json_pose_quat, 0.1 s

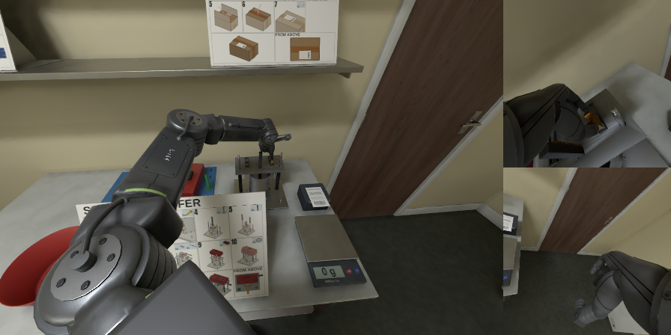R 495 -269 435, -1 0 -100, 100 0 -1, 29, tips 13 10 91, 13 68 91, 6 36 62, -8 34 55, -18 33 50. L 663 402 218, 7 -18 -98, -70 -71 8, 10, tips 13 -23 104, 13 -54 105, 6 -38 53, -9 -36 47, -18 -35 43. Base. Head 41 40. Camera 119 55 699, 58 49 -65, 65 -76 0
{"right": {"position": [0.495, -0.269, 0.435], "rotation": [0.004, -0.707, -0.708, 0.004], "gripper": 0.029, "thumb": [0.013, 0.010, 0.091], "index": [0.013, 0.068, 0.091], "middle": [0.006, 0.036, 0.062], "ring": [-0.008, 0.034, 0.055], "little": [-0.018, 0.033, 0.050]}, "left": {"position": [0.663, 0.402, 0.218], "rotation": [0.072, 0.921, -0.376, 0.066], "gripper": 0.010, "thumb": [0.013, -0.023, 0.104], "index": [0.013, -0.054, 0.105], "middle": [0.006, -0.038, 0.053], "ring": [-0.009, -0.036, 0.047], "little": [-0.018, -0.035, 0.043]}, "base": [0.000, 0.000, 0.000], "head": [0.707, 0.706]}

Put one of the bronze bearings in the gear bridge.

{"right": {"thumb": [0.013, 0.010, 0.090], "little": [-0.018, 0.033, 0.049]}, "left": {"position": [0.662, 0.404, 0.213], "rotation": [0.091, 0.917, -0.378, 0.087], "gripper": 0.000, "thumb": [0.014, -0.038, 0.100], "index": [0.015, -0.040, 0.101], "ring": [-0.009, -0.036, 0.046]}, "head": [0.705, 0.706]}
